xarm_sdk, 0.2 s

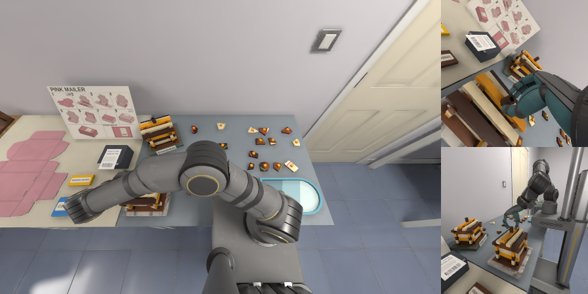R 182 504 185, 2 -2 -100, 99 13 2, 27, tips 13 19 105, 18 59 105, 3 59 105. Base. Head 0 58. Camera 8 160 744, 53 0 -85, 0 -100 0
arm.set_servo_cartesian([182.3, 503.6, 185.4, 179.0, 1.0, 97.4])
arm.set_gripper_position(290)
arm.move_thumb(12.6, 19.3, 104.5)
arm.move_index(17.8, 59.3, 105.3)
arm.move_middle(3.3, 59.4, 105.4)
base.move(0.0, 0.0, 0.0)
head.move(0.0, 58.1)

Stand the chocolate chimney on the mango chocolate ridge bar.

arm.set_servo_cartesian([181.6, 494.7, 215.7, 179.0, 1.0, 97.3])
arm.set_gripper_position(293)
arm.move_thumb(12.7, 19.4, 104.5)
arm.move_index(17.7, 58.6, 105.3)
arm.move_middle(3.3, 59.5, 105.4)
